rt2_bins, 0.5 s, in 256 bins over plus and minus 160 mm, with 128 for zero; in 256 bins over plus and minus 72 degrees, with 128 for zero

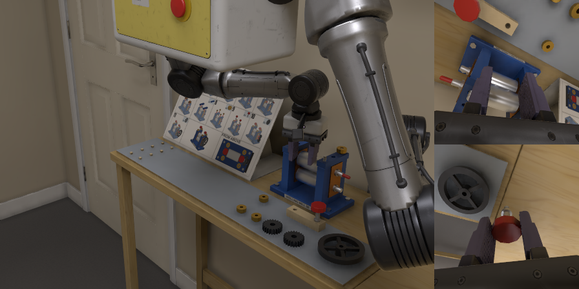R 273 -261 138, 0 1 -100, 50 -87 0, 34. L 323 3 157, 0 0 -100, -32 95 0, 37. Base. Camera -568 -680 668, 61 68 -40, 75 -67 1

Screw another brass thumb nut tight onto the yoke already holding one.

0 128 128 128 128 128 128 255 71 144 81 128 128 189 154 128 128 128
